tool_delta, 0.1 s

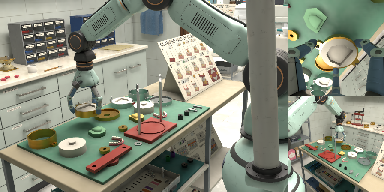R -225 414 1103, -1 100 0, -74 -1 67, 96, tips 0 -57 147, 49 28 147, -48 27 147. Base. Camera 499, -1 32 95, 100 4 0

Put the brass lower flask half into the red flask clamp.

R484466454500500498485t500523498i469483494m530484494 B500500500
